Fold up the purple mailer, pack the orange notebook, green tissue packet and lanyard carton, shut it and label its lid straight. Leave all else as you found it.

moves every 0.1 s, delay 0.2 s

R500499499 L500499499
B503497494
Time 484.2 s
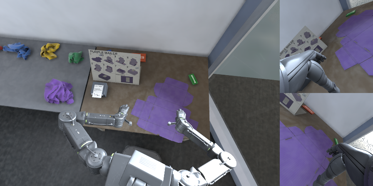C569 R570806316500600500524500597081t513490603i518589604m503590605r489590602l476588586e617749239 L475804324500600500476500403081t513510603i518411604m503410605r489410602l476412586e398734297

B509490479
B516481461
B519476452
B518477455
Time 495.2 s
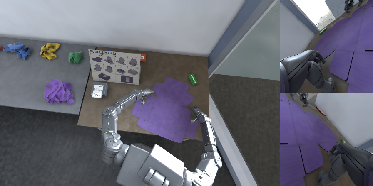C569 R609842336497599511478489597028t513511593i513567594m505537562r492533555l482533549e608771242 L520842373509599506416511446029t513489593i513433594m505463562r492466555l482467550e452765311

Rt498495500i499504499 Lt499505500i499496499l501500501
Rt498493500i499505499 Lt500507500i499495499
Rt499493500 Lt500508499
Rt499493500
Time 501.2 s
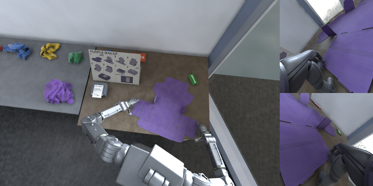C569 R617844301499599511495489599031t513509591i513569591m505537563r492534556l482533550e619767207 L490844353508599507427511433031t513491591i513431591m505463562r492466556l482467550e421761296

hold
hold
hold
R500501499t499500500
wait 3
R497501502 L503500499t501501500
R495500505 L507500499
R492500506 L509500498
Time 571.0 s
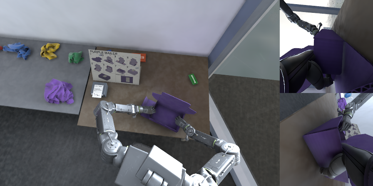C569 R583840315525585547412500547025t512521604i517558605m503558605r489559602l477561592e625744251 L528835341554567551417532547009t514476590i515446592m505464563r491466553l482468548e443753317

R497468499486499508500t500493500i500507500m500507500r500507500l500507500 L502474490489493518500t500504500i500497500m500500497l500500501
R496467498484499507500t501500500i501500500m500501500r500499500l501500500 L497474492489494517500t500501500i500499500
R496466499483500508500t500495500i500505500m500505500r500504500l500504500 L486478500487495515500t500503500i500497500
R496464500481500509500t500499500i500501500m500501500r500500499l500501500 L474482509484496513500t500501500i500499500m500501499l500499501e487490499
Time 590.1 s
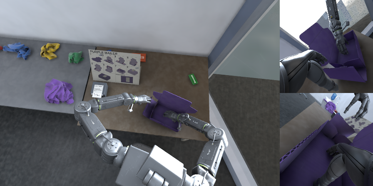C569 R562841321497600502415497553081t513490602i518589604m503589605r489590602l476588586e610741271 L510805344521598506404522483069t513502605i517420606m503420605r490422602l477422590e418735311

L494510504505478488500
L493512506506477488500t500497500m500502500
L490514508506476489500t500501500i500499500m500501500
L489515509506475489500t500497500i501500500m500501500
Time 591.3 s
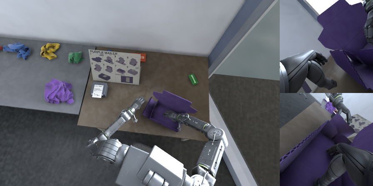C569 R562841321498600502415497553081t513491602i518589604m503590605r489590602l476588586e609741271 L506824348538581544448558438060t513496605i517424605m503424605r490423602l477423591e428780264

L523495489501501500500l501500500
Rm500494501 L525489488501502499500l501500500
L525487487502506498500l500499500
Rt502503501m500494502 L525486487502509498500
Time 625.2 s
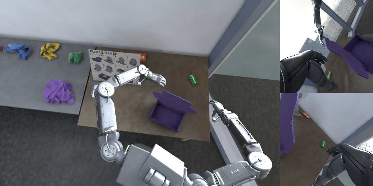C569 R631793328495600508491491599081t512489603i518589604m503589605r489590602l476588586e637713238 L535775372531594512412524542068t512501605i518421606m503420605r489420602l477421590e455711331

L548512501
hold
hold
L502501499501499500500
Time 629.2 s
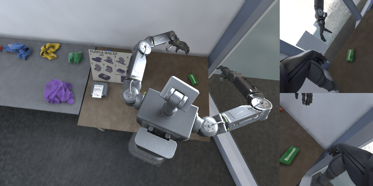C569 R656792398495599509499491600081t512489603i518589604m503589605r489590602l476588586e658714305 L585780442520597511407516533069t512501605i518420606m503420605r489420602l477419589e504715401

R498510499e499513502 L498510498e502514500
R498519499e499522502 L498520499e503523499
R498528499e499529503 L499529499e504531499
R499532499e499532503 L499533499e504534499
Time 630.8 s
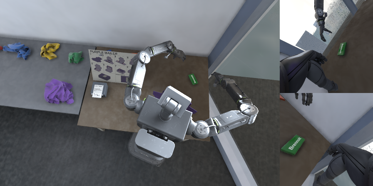C569 R656818398495599509498491600081t512489603i518589604m503589605r489590602l476588586e658740305 L585807442520597511407516533069t512501605i518420606m503420605r489420602l477419589e504741401

L504494492501493500500
L510489484501485500500
L517492475502479500500
L522500468502475500500
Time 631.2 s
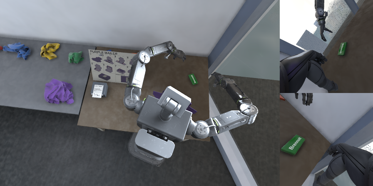C569 R656819398495599509499491600081t512489603i518589604m503589605r489590602l476588586e658741305 L586807441520597512406516530069t512501605i518420606m503420605r489420602l477419589e503740401

L527510464502474499500
L530516464501475499500
L527516470500479499500
L521513477500484500500
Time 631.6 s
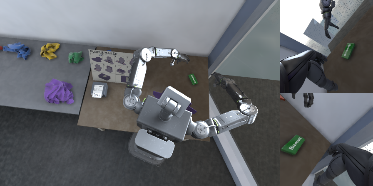C569 R656818398495599509499491600081t512489603i518589604m503589605r489590602l476588586e658741305 L593807432516597518401515505069t512501605i518420606m503420605r489420602l477419589e505729400

L517510482499489500500
L517510483498491500500e529500487
L521511481497491501500e529507488
L526513479495491502500e532511486
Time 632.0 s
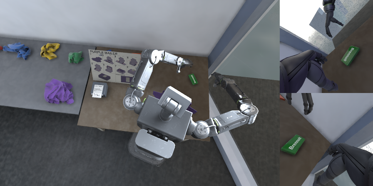C569 R656819398495599509499491600081t512489603i518589604m503589605r489590602l476588586e658741305 L600811425513597520402515489069t512501605i518420606m503420605r489420602l477419589e518723395

L526514479494492503500e531513486
L524513481494493502500e528514487
L521511484494495502500e523515489
L519510487495496502500e520516490
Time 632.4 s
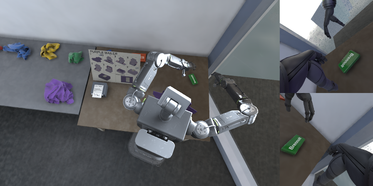C569 R656819398495599509499491600081t512489603i518589604m503589605r489590602l476588586e658741305 L608815419509598516403512478069t512501605i518420606m503420605r489420602l477419589e527725390

L519510487494497502500e515522494
L522513486493498503500
L525521484491497504500
L526530484489496505500e508569494
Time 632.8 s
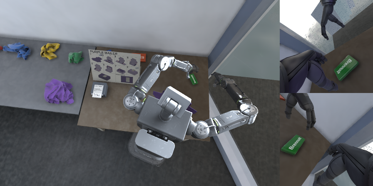C569 R656819398495599509499491600081t512489603i518589604m503589605r489590602l476588586e658741305 L614818415506599512404509473069t512501605i518420606m503420605r489420602l477419589e533730387

L519538488491497504500e508573489
L509541493e506566487
L500533498e503545489
R498499499 Le501525493
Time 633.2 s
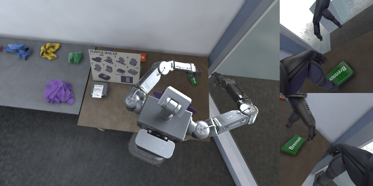C569 R656819398495599509499491600081t512489603i518589604m503589605r489590602l476588586e658741305 L623828410501600501405501469069t512501605i518420606m503420605r489420602l477419589e535747386

hold
hold
hold
hold
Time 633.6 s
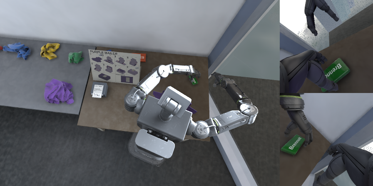C569 R656819398495599509498491600081t512489603i518589604m503589605r489590602l476588586e658741305 L623834410500600500405500469069t512501605i518420606m503420605r489420602l477419589e536758384

hold
hold
L497498498
L497497497
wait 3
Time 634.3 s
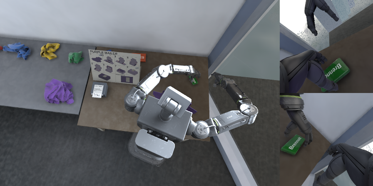C569 R656819398495599509499491600081t512489603i518589604m503589605r489590602l476588586e658741305 L622834410500600500405500469069t512501605i518420606m503420605r489420602l477419589e536757384

hold
L498504499
L498509499
L498514498e502521493
L498515498
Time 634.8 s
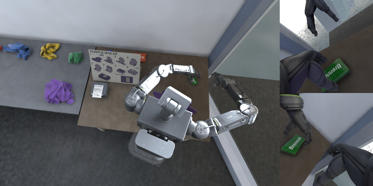C569 R656819398495599509499491600081t512489603i518589604m503589605r489590602l476588586e658741305 L622834410500600500405500469069t512501605i518420606m503420605r489420602l477419589e535757384

L498511499
hold
hold
L498500498t500499500i500501500m500502500r500502500
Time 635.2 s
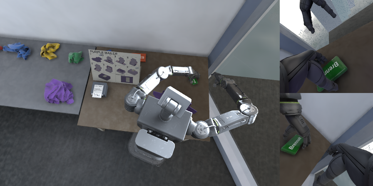C569 R656819398495599509499491600081t512489603i518589604m503589605r489590602l476588586e658741305 L622838410500600500405500469069t512501605i518420606m503420605r489420602l477419589e536762382

Lt500496500i500503500m500505500r500504500l500502501
hold
Lt500497500i500503500m500505500r500504500l500502501
Lt500497500i500503500m500505500r500504500l500504502
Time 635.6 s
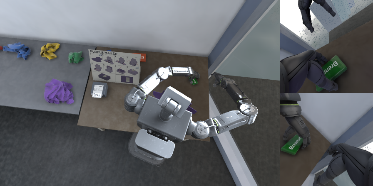C569 R656819398495599509499491600081t512489603i518589604m503589605r489590602l476588586e658741305 L622840410500600500405500469067t512501605i518421606m503421605r489421602l477419589e536763382

Lt500497500i500503500m500505500r500504500l500504502
Lt500497500i500503500m500505500r500504500l500504501
Lt500497500i500503500m500505500r500505500l500505501
Lt500497500i500503500m500505500r500505500l500504500
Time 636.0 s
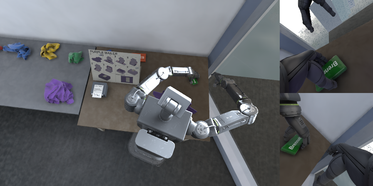C569 R656819398495599509499491600081t512489603i518589604m503589605r489590602l476588586e658741305 L622840410500600500405500469057t512496605i518425606m503428605r489427602l477423591e536763382

Lt500497500i500503500m500505500r500505500l500501499
Lt500502500i500503500m500500499r500505500l499499499
Li500504500m500499500r500505500l499498498
Li500504500r500500499
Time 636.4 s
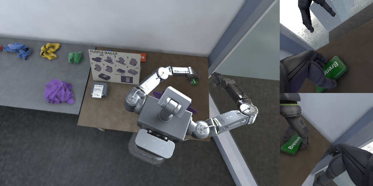C569 R656819398495599509499491600081t512489603i518589604m503589605r489590602l476588586e658741305 L622840410500600500405500469051t513494605i518429606m503432606r489432602l478432593e536763382

Li500504500
Lt500501500i500505500l500502499
Li500505500r500499500l500505500
Lt500497500i500501499m500501499l500506500
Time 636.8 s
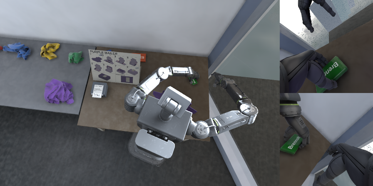C569 R656819398495599509499491600081t512489603i518589604m503589605r489590602l476588586e658741305 L622840410500600500405500469052t513496605i518433606m503431606r489434602l477430592e536763382

Lt501490500i500501499m500503499r500501500
Lt501485500i500504499m500504499
Lt501488500i500506500
Lt500489499i500509499m500504500r500501500l500502500
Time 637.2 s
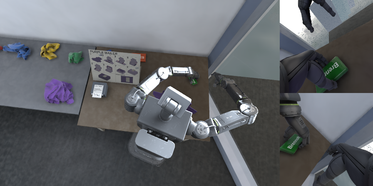C569 R656819398495599509499491600081t512489603i518589604m503589605r489590602l476588586e658741305 L622840410500600500405500469050t513496605i518434605m503433605r489433602l477436592e536763382

Li499510499
Lt500489499m500505499l500502500
Lr500501500l500502500
hold
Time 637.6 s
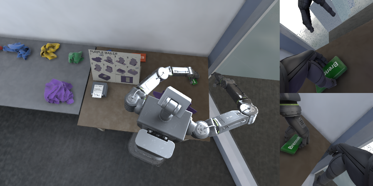C569 R656819398495599509499491600081t512489603i518589604m503589605r489590602l476588586e658741305 L622840410500600500405500469045t513493605i518435605m503435605r489434602l477438591e536763382

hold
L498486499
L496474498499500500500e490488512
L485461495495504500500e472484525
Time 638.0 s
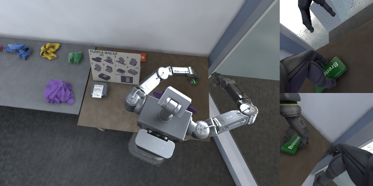C569 R656819398495599509499491600081t512489603i518589604m503589605r489590602l476588586e658741305 L622840410500600500405500469044t512492605i517436605m503436605r489435602l477440591e536763382

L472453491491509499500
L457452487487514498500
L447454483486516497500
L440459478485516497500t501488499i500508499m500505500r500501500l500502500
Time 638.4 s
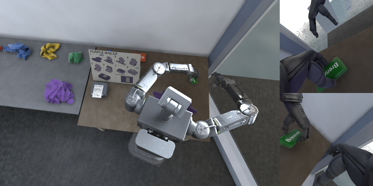C569 R656819398494599509499491600081t512489603i518589604m503589605r489590602l476588586e658741305 L618829408500600495404499473043t512492605i517437605m503436605r489435602l477440591e529758388

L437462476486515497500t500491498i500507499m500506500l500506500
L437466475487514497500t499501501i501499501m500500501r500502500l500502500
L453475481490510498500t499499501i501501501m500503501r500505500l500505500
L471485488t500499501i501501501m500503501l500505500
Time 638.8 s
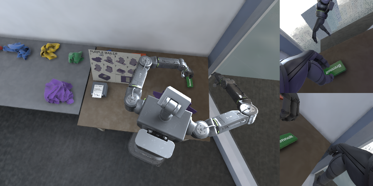C569 R656819398495599509499491600081t512489603i518589604m503589605r489590602l476588586e658741305 L601817402501598481401499489021t513478603i517447604m503442604r489436602l477443592e508754399

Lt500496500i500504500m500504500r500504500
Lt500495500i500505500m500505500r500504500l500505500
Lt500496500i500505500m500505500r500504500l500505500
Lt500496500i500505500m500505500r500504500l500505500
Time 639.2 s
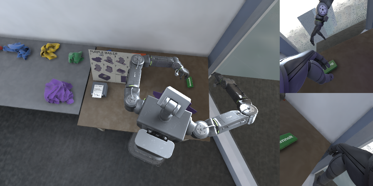C569 R656819398495599509499491600081t512489603i518589604m503589605r489590602l476588586e658741305 L592812398501597474400500496018t513477604i518448605m503445605r489441602l477448592e496753401

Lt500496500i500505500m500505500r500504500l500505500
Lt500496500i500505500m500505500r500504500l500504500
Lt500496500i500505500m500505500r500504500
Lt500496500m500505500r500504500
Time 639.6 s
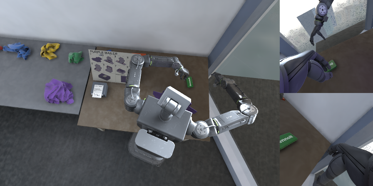C569 R656819398495599509499491600081t512489603i518589604m503589605r489590602l476588586e658741305 L591812398501596474400500496007t513472604i518454605m503451605r489446602l477454592e496753401

L507499502503499499500t500504500i500491500m500493500r500498500l500491500
L524499506507499498500t500509500i500486500m500488500r500493500l500486500
L540505509512498498500t500502500i500493500m500495500r500500501l500494500
L551516511515498499500t500504500i500494500m500495500r500497500l500493500
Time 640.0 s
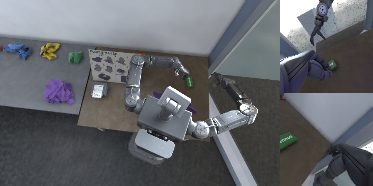C569 R656819398495599509499491600081t512489603i518589604m503589605r489590602l476588586e658741305 L592812399501597475400500496006t513471604i518454606m503452605r489448602l477452592e496753401

L551530509517498500500
L544544506517498502500t500509500i500491500m500491500r500492500l500491500e555515479
L531551502515499503500t500513500i500487500m500488500r500489500l500487500e546519478
L517550500t500517500i500484500m500484500r500487501l500484500e534523481
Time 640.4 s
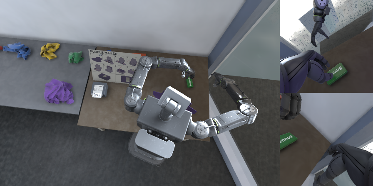C569 R656819398495599509499491600081t512489603i518589604m503589605r489590602l476588586e658741305 L605816402502599487400502494018t513476604i518446606m503445605r489445602l477443592e509754398

L507542499t500518500i500483500m500483500r500485500l500484498e520522485
Lt500514500i500486500m500486500r500485500l500489497
L500513499
Li500497499
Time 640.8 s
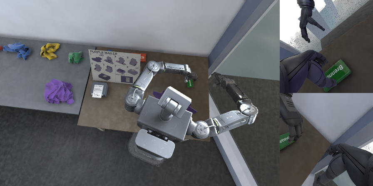C569 R656819398495599509499491600081t512489603i518589604m503589605r489590602l476588586e658741305 L613831403499600499400499494052t513493605i518428606m503428606r489430603l477425592e521760393

hold
hold
hold
L498505499
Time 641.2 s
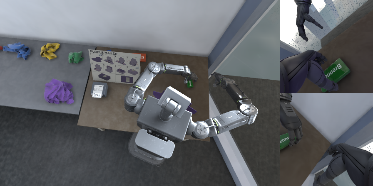C569 R656819398495599509499491600081t512489603i518589604m503589605r489590602l476588586e658741305 L614834403500600500400500494069t513501605i518420605m503420606r489420602l477421590e522762391

L498510499
L498515498
L499516498
L499512498
L498507499
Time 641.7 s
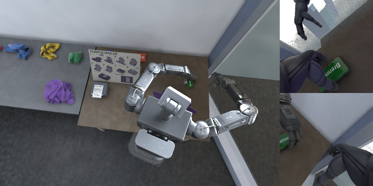C569 R656819398495599509499491600081t512489603i518589604m503589605r489590602l476588586e658741305 L614837403500600500400500494069t513501605i518420605m503420606r489420602l477421590e523764391

hold
Lt500498500i500504500m500502500r500502500l500503501
Lt500496500i500506500m500504500r500504500l500505502
Lt500496500i500506500m500504500l500505501
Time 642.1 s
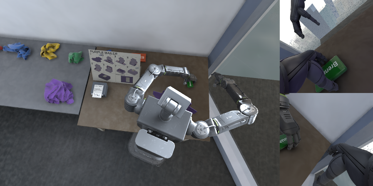C569 R656819398495599509499491600081t512489603i518589604m503589605r489590602l476588586e658741305 L614840403500600500400500494069t513501605i518420605m503420606r489420602l477421590e523766389

Lt500496500i500506500m500505500r500504500l499505500
Lt500496500i500506500m500505500r500504500
Lt500496500i500506500m500505500r500504500l499504500
Lt500496500i500506500m500505500r500504500l500505500
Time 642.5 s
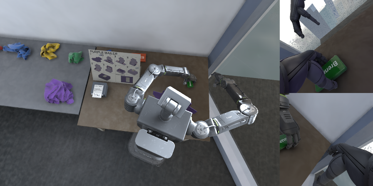C569 R656819398495599509499491600081t512489603i518589604m503589605r489590602l476588586e658741305 L613840403500600500400500494060t513497605i518426605m503424606r489423602l478427592e523766389

Lt500496500i500505500m500505500r500505500l500505500
Lt500501500i499500500m500505500r500505500l500505500
Lm500505500r500505500l500505500
Li500499500m500503500r500505500l500505500
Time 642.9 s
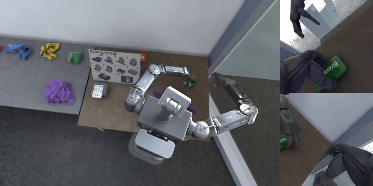C569 R656819398495599509499491600081t512489603i518589604m503589605r489590602l476588586e658741305 L613840403500600500400500494050t513494605i518432605m503431606r489429602l477434592e523766389

Lt500494500i500503500m500500499r500506500l500499500
Lt500488500i500505500m500500499l500498500
Lt500486499i500507499m500502499r500502499
Lr500503499
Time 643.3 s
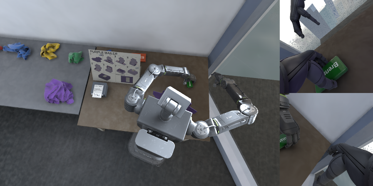C569 R656819398495599509499491600081t512489603i518589604m503589605r489590602l476588586e658741305 L613840403500600500400500494050t513496605i518432605m503434606r489435603l477439592e523766389

Lt500487499i500507499m501504500l500501500
hold
Lt499489499
Lm500503499
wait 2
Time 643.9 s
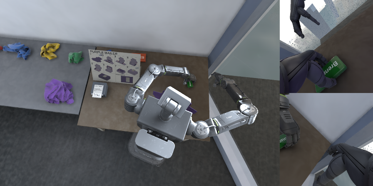C569 R656819398495599509499491600081t512489603i518589604m503589605r489590602l476588586e658741305 L613840403500600500400500494044t514492605i518435605m504435605r489436602l477437592e523766389

L499487499
L497474498500501499500
L485460495501506498500
L471452490502511497500e463469525
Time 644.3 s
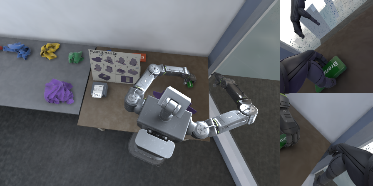C569 R656819398495599509499491600081t512489603i518589604m503589605r489590602l476588586e658741305 L613839403500600500400500494043t513491604i518435605m503435605r489436602l477438592e523766390

L455452486502516497500e447469526
L445455482502518497500e439471523
L439459479502519497500e434475518
L436462478502518497500e433478513
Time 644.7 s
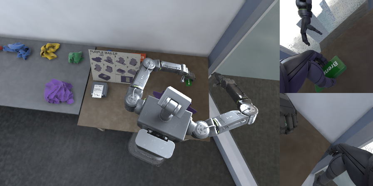C569 R656819398495599509498491600081t512489603i518589604m503589605r489590602l476588586e658741305 L605826401503600502400503505043t513491604i518435605m503435605r489436602l477438592e513757396

L435464477502517497500e434478508
L435465476502516497500
L436465476502514498500
L436465475503513498500
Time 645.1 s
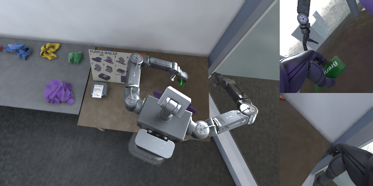C569 R656819398495599509499491600081t512489603i518589604m503589605r489590602l476588586e658741305 L587814395507600504403506523043t513491604i518435605m503435605r489436602l477438592e493750402

L437464475503512499500
L441466476503511499500
L457474481502509500500
hold
